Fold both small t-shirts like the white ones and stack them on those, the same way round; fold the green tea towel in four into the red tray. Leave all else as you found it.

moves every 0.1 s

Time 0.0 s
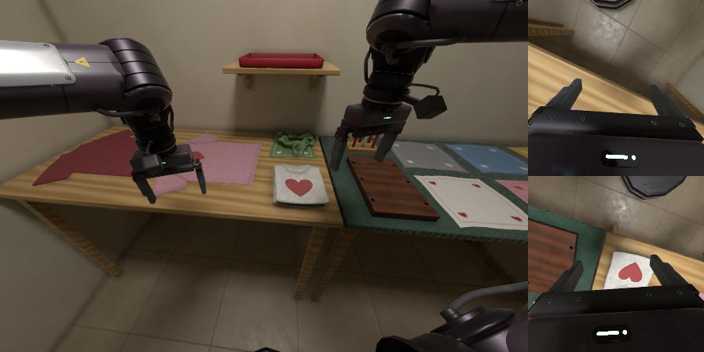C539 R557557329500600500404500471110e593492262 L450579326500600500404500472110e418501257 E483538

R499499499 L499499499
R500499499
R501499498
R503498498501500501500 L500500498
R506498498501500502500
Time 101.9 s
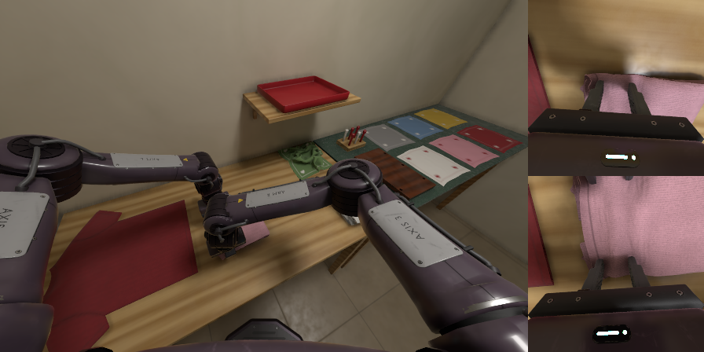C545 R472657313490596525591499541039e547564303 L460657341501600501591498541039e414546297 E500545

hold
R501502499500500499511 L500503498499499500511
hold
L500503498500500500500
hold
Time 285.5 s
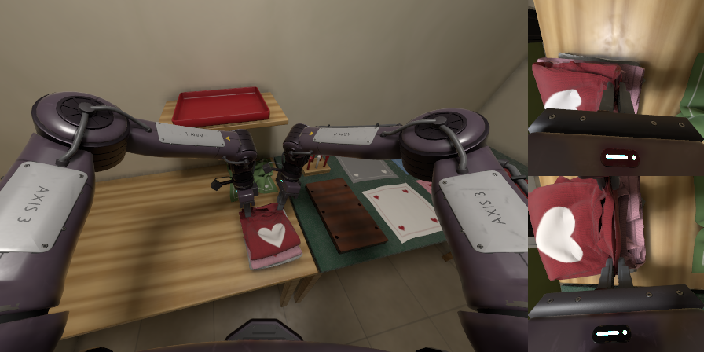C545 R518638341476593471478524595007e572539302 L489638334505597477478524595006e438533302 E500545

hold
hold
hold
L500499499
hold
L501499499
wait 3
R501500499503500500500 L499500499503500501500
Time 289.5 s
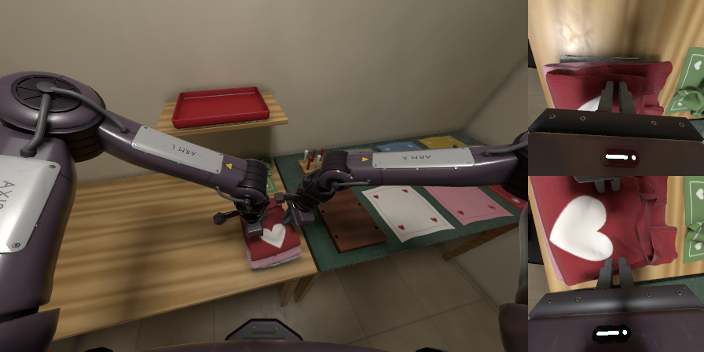C545 R522638326468594510478482596010e603538289 L493638320496598517478482596009e435527300 E500545

R499516498500500500503 L499516498500500500503
R500512499500500500497 L499512499500500500497
R500508499 L499509498
R500505498 L499506499500500500504
R500504500500500499505
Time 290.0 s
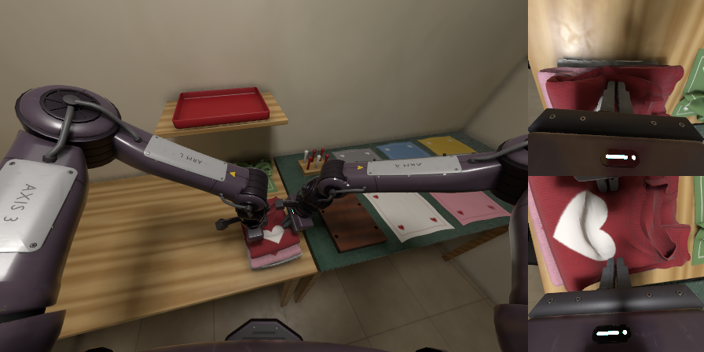C545 R522643327467594510478482596003e602541290 L493643320496598517478482596004e437531302 E500545

hold
R499503500
R499503499500500500500
hold
R500503499
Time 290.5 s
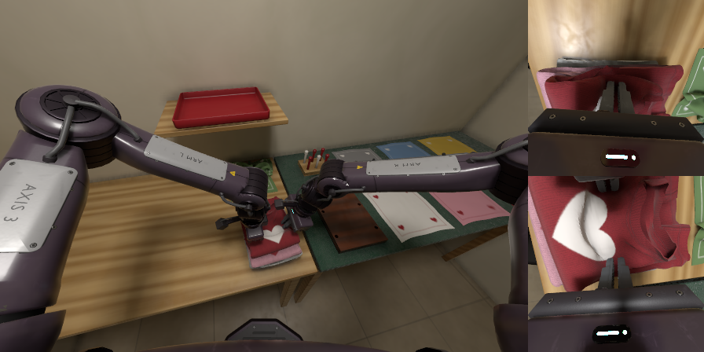C545 R522643327468594510478482596006e602541290 L493643320496598517478483596006e437531302 E500545

hold
hold
R499502499500500500512 L499503499500500500512
R499500499500500500523 L498502499500500500523
R499501499 L497502502
R498502500499500499513 L497501504500500500535
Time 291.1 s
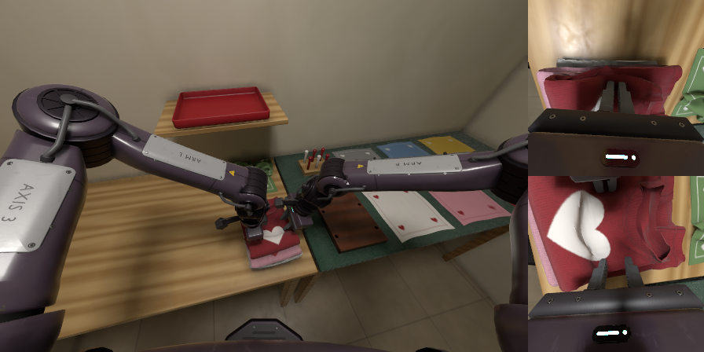C545 R521642327467594511478482596029e602540290 L493643320496599517478483596007e436530301 E500545

R497501502 L496501506
R497502503498500499513 L495502505499500500536
R497502504497500499500 L496503503497500499500
R497503502495499499512 L496504502496500499519
R496502503496500499500 L496504502495500499500
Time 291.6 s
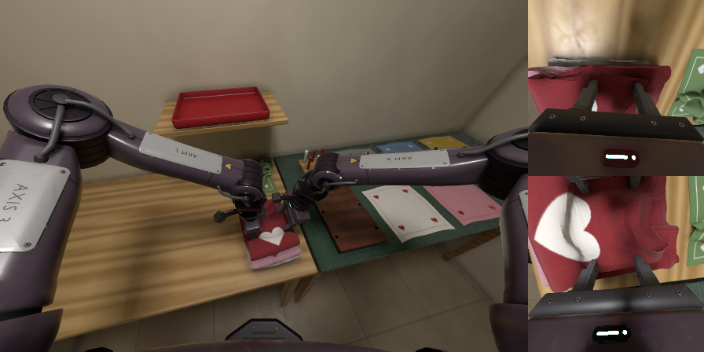C545 R520642331469595506478486596064e598540292 L492642324497599514477486596063e434530301 E500545

R497502503496500499513 L497504502496500500513
R497502504 L497504503497500500500
R498502504498500500512e490499505 L497504503497501500513e503501501
R497501504498500500500e491499505 L497503503
R497502504498500499513 L497504503499500500513
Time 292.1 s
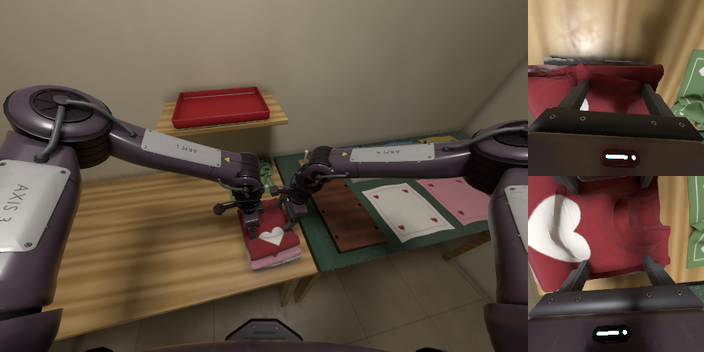C545 R519642334470595501477492597088e594539294 L491642327498600508478492597088e434531301 E500545

R498502504 L497503504499500500500
R498502504 L497504503
R498501505500501500500 L497503504500500500500
R497501506500501500497 L496503505500500500500
R497500505500500500509 L497502505500500500497
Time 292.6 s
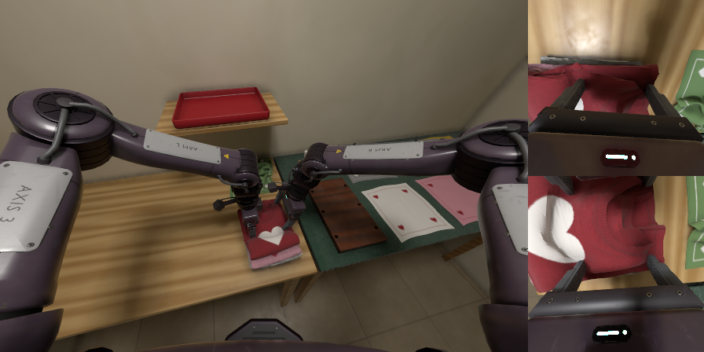C545 R519642337471596499478494597101e591540297 L490643330499600505477495597101e434532302 E500545

R498498503500500500500 L497499503500500501509
R499492501499500500500 L498493502500500501500
R499485500499500500500 L499486501500500500500
R499478498498500499500 L499479499499500499500
R500475496497500499500 L500475496497500499500
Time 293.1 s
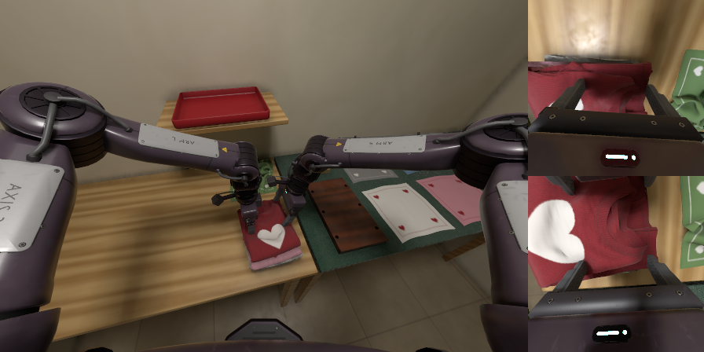C545 R518638337471596496477497597100e590537295 L490639330499600503477497597100e432529300 E500545

R501472492 L501473493
R503474490499500500500 L502474490e499485494
R502483493 L502483492
hold
hold
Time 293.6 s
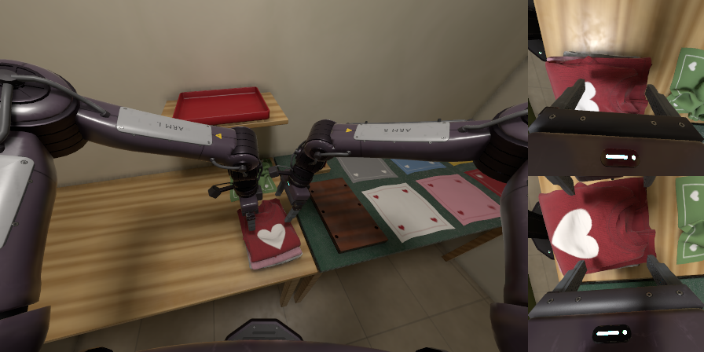C545 R519626335471596494477499597100e593532293 L491627328500600501477499597100e431523298 E500545

hold
hold
hold
hold
R501499502500504500496 L497499501500504501496
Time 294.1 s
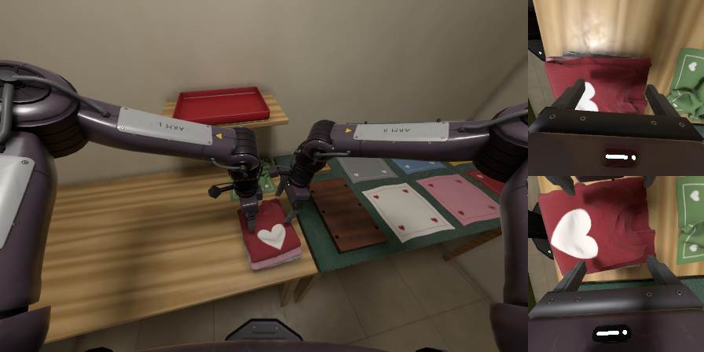C545 R519627334471596494477500597100e593532293 L491627328500600500477500597100e431523297 E500545

R502500506500508500487 L493499504500507501487
R504500510500512500500 L490499506500511502500
R504500513500515500479 L487500508500514503483
R504499514500517500500 L487500508500516503500
R504499514500517500484 L488499508500516503491
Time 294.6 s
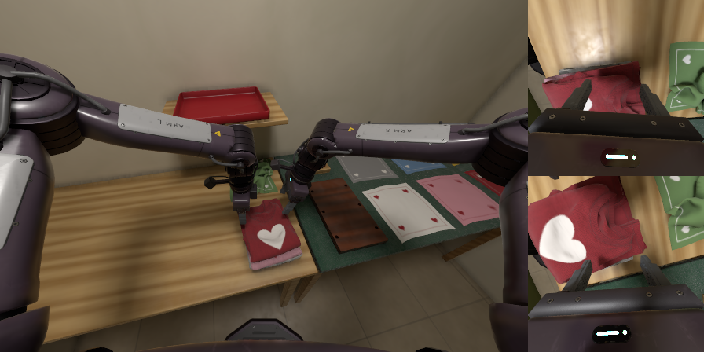C545 R521627340471596500501500600079e595534293 L485627332496600500500500600079e432521297 E500545

R503500513501517500500 L489499509500515504500
R501500513501517500495 L489500509500515504494
R500500513500516500500 L490500509501516504500e503505503
R499501512500516501494 L491500510502516504495e501508504
R498501512501516501500 L490501510502516504500e503505503
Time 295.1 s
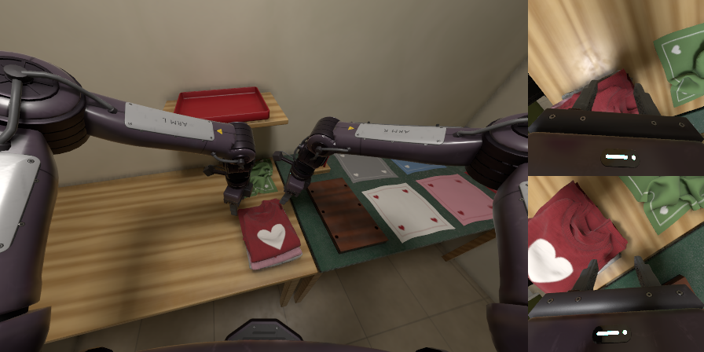C545 R522627348472596509530500596059e594537293 L480627337490599503527500596059e433521297 E500545

R499502512502516501494 L491502509502516504494e503504502
R499502512502516502500 L492503509503516504500e501508503
R499502512501516502495 L493503510503516504495e500509504
R498503512501516501500 L493503511502516504500e503506503
R497503512501516501495 L494503511502516504494
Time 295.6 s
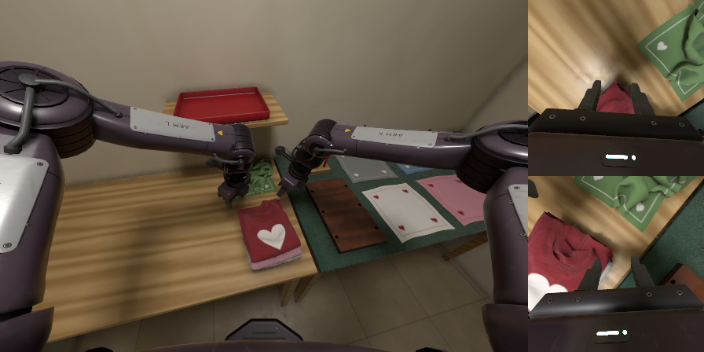C545 R522629356474594520560499580048e593540295 L476629344484598512558499582048e434524298 E500545

R498504512501516501500 L495504512503516504500
R498503514501517501495 L497503513504516504496e504504503
R497504514502517501500 L497504514504515503500e501506503
R496505514502516501495 L497505514504515503495e499509503
R495506514502516501500 L496506515505515503500e496511503
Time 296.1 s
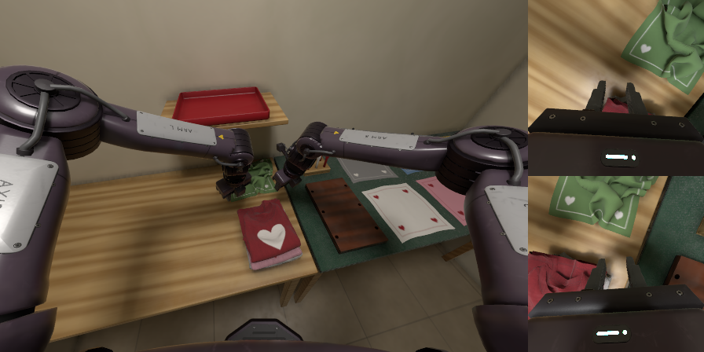C545 R520632364480593530582500557033e589544297 L474632352482596523579500561033e434525299 E500545

R494506515502517501495 L497506516505515503495e494514504
R495508515502517501500 L497508516504515503500e493516504
R495510516502516501500 L497510517504515502500e493518504
R494514519501513501500 L497513520504514501500e491523504
R492517521501510500500 L497517521502512501500e493529505
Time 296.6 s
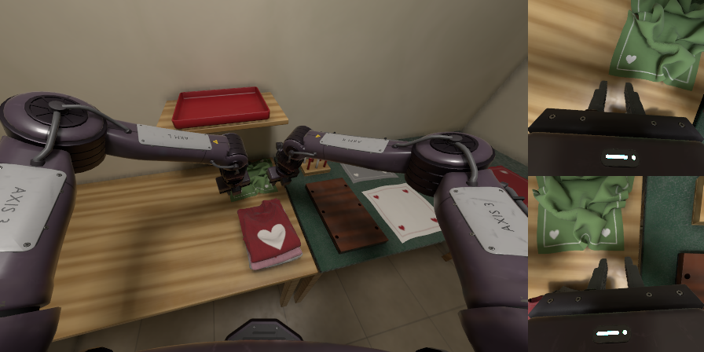C545 R517637374488592537595500530028e579549301 L472637362487593535593500536028e430534301 E500545

R493521519501509500500 L498522519501510500500e497529505
R494524515501508500500 L498525516501508500500e498528503
R496523509 L499523510501505500500e501526503
R497520504500501500500 L500520504e504522503
R500515501 L501515501
